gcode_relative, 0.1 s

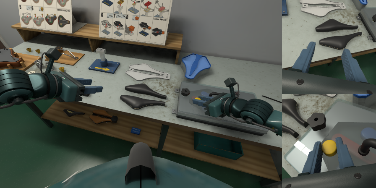R 486 -249 891, 71 42 -57, 50 -86 0, 26. L 451 166 1009, 62 -54 -57, -64 -77 3, 50. Base. Head 0 47. Camera 108 0 1331, 68 0 -73, 0 -100 0

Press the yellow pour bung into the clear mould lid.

T1 G91 G1 X0.0 Y0.9 Z5.2 A0.0 B0.0 C0.0 S0.1
